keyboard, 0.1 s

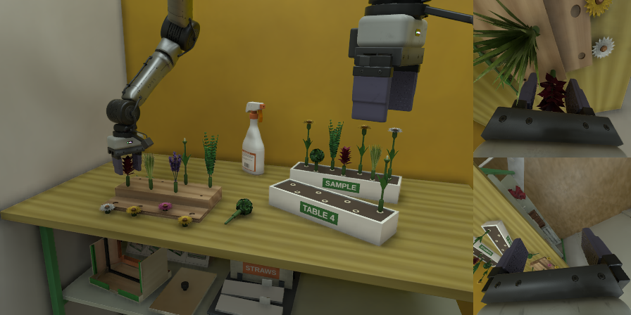R 187 67 464, 0 100 0, -63 0 -78, 94. L -331 353 1075, 0 100 0, -74 0 -67, 49. Base. Camera 454, 0 28 96, 100 -1 0

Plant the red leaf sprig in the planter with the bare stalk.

L> x4
